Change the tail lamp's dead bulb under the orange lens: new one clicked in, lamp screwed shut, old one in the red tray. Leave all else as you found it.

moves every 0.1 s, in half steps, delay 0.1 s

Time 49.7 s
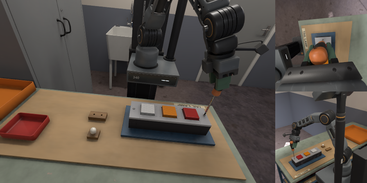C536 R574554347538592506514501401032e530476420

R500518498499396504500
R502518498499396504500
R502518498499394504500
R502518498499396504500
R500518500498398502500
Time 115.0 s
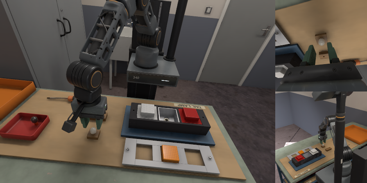C536 R469596331501600501400501507036e495498396

R495534497
R498524498
R500516500
R500514500
R500512500
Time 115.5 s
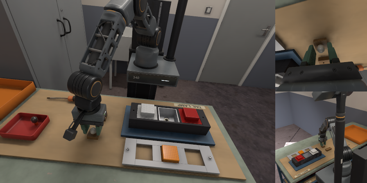C536 R468603331501600501400501507036e494503393

R500510500
R500506500
hold
R500500500500500500464
hold
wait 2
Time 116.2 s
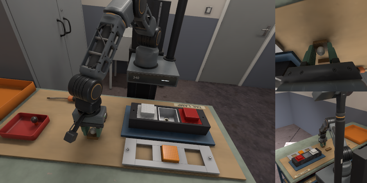C536 R468605331501600501400501507036e493504392

hold
hold
hold
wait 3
R500492500
R500482500
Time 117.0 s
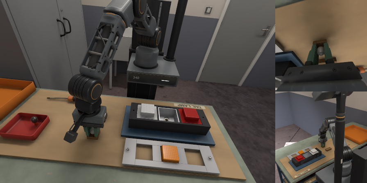C536 R468605331501600501400501507019e493504392

R500476500
R500472500
R502454500
R506434501
R529428508
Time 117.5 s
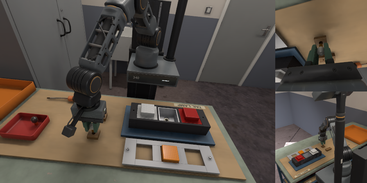C536 R468598331501600501400501507019e495500395

R557434514
R582450521
R594468523
R598480525
R600484524
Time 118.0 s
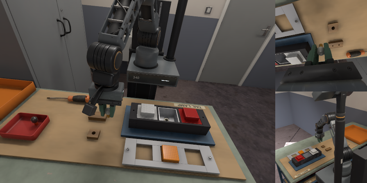C536 R485582335500600501400500507019e505487403

R600488524
R603494526
R603498526
R601500526
R603498526
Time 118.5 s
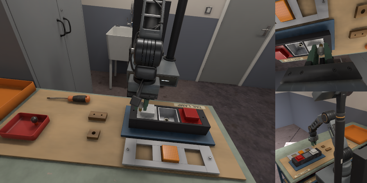C536 R512580342500600501400500507019e517480410

R598500525
R586514522
R569528517
R542546510
R517556504
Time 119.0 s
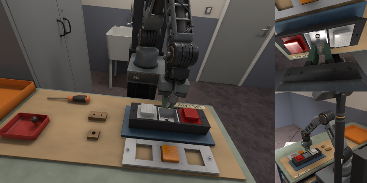C536 R537582349500600501400500507019e526479413

R504556499498500498500
R502550500
R500536502
R498524500
R498512500
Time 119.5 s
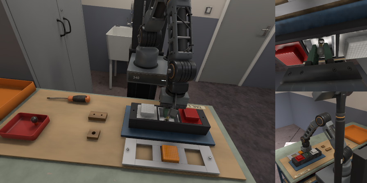C536 R539596349501600500400501507019e528484406

R500504500
hold
hold
R500502502
R500504502
R500506502
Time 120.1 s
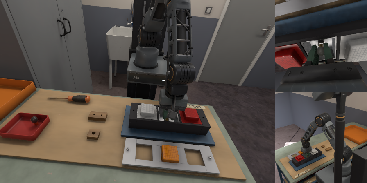C536 R539598349501600500400501507019e528485405

R500508500
R500510500
R500510500
R500506500
hold
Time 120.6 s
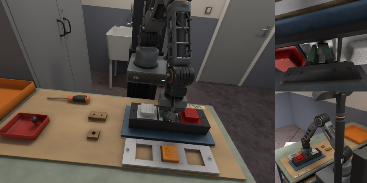C536 R539600349501600500400501507019e529486403

hold
R500506500
R500512500
R500518500
R500524500
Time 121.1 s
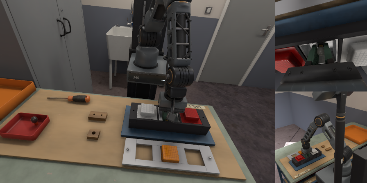C536 R539601349501600500400501507019e529486403

R500528500
R500532502
hold
hold
hold
R500522502
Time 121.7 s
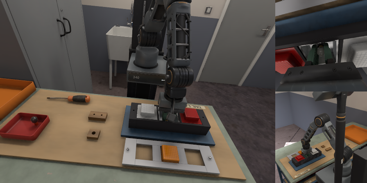C536 R539601349501600499400501507019e529486402

R500512502
R500504502
R500498502
R500496502
hold
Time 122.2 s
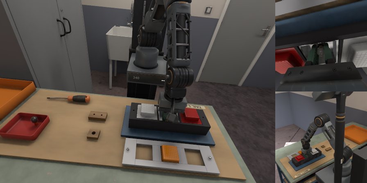C536 R539601349501600500400501507019e529486403

hold
R500498502
R500500502502498500515
hold
hold
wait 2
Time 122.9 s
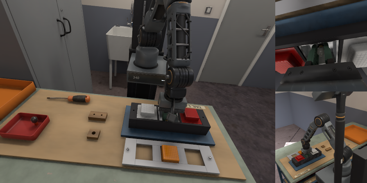C536 R539601349501600500400501506020e529486403

hold
hold
hold
R500476500
R499454496500500500536
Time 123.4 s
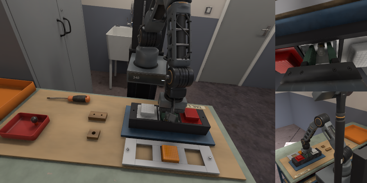C536 R539601350501600501400501506034e529486403

R497442480
R496442456
R494464430
R494490414
R493500404500502502500
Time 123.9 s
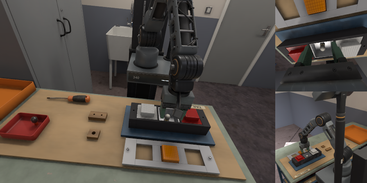C536 R538588338501600501400501506062e527484405

R493502404
R493510410498500500500
R494520418
R497536450
R497544482
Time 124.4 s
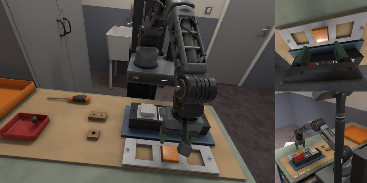C536 R537591314500600501400500506070e527500390

R500530498
hold
hold
hold
R500520500
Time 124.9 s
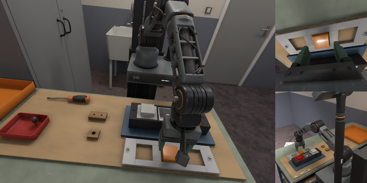C536 R537596314500600500400500506070e527504387

R500538500
R498538500
R498526500
R500518502
R500514500
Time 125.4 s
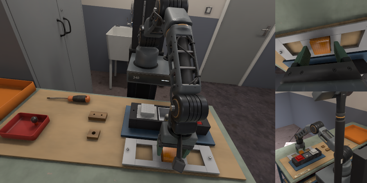C536 R537604314500600500400500506070e527508385

R500514500
R500512500
R500506500
R500502500
R500500500500500500492
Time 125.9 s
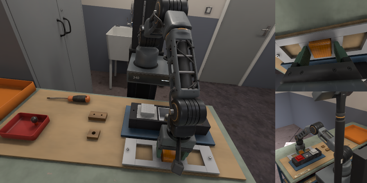C536 R537607314500600500400500506070e528510384

hold
R500500500500500500492
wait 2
R500500500500500500492
hold
R500500500500500500492
hold
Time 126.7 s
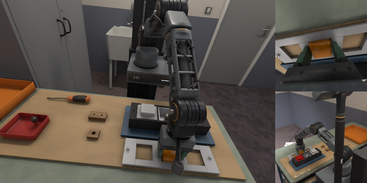C536 R537607314500600500400500507062e528510384

hold
R500500500500500500492
hold
hold
hold
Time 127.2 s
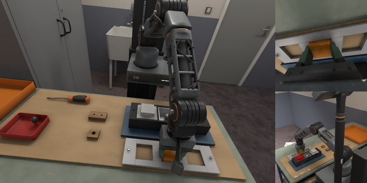C536 R537607314500600500400500506053e528510384

R500490500500500500492
R500480500
R500464500
R500452500
R500436500
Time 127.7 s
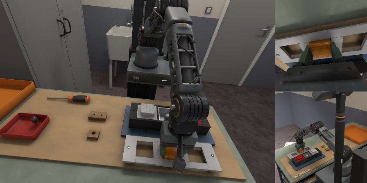C536 R537601314500600500400500506053e527508385

R498424502
R500424516
R503434534
R506458558
R505482578
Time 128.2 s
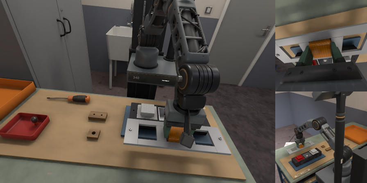C536 R537583319500600500400500506053e527496392

R506496588
R506498588
R506498588
R506500582
R504512560
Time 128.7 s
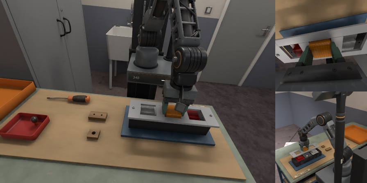C536 R539582342500600500400500507053e527482408

R503522534
R502518512
hold
hold
hold
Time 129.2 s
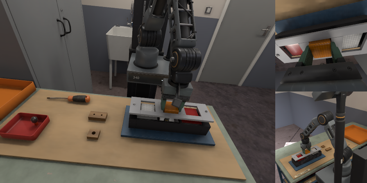C536 R539585349500600500400500507053e527480412

R500504500
R500510502
R500510502
R500508500
R500504500
hold
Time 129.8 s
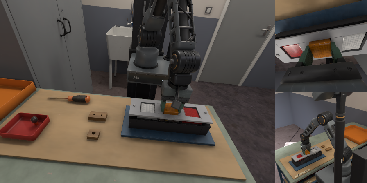C536 R539588349500600500400500507053e527480410

hold
R500502500
R500504500
R500504500
R500502502
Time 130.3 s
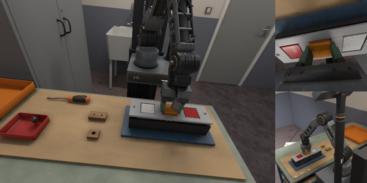C536 R539589349500600500400500507053e528481410

hold
R500500500
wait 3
R500500500
R500502500
R500504500
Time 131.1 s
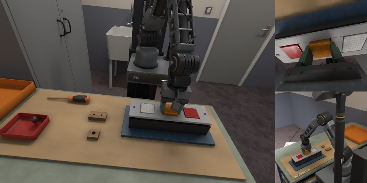C536 R539589349500600500400500507053e528481410

hold
R500502500
hold
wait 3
R498500500
R498502500
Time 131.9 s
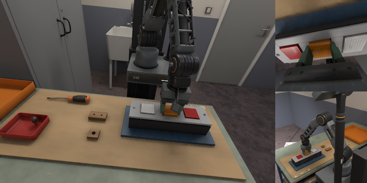C536 R539590349500600500400500507053e528481409

R500504500
hold
hold
hold
R500502500
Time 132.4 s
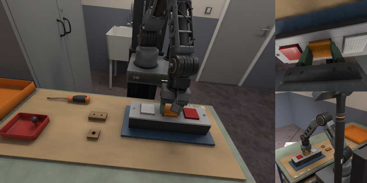C536 R539591349500600500400500507053e528482409

hold
R500502500
R500502500500500500510
hold
hold
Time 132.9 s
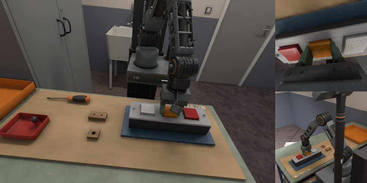C536 R539592349500600500400500507053e528482408

hold
hold
hold
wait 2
R498472500
R494446503502498500497
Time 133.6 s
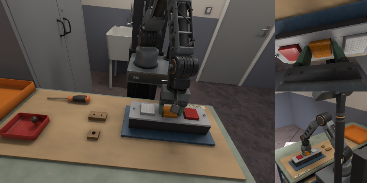C536 R539591349500600500400500507063e528482408

R467442511505494503500
R436452519509486509500
R411472527516476516500
R400490532521470519500
R394498533523464523500
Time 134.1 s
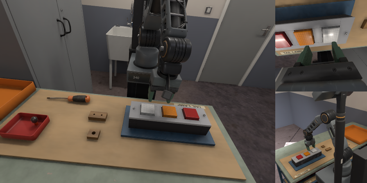C536 R524579354492599508401492492060e523477416

R390498534526458527500
R388498534528456528500
R390500534530456528500
R390498534530456526500
R389498532528458526500
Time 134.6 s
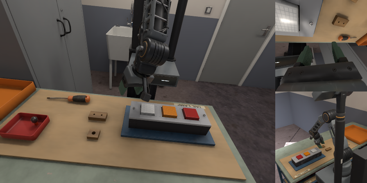C536 R495578363463590523415478452060e518477415

R391498530524462525500
R391500530523464523500
R395508531521466521500
R397518529521466521500
R401528526528458524500
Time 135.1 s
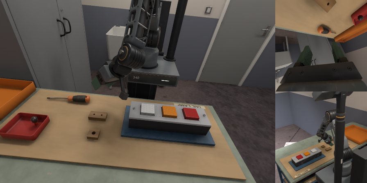C536 R465579371437574524442477422060e511478414

R408536523532448530500
R416540520535444533500
R422540519535446533500
R434536515528456526500
R449530511519468518500
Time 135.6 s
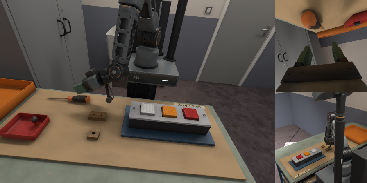C536 R441588377412548508488495401060e500486406

R471518506509482509500
hold
hold
hold
R500524500
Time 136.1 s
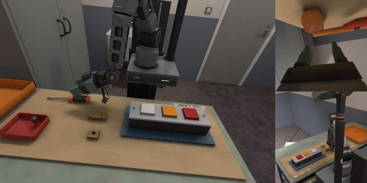C536 R436591378409542501499500400060e494490404

R500548500
R500552498
R502544498
R502530500
R500520500
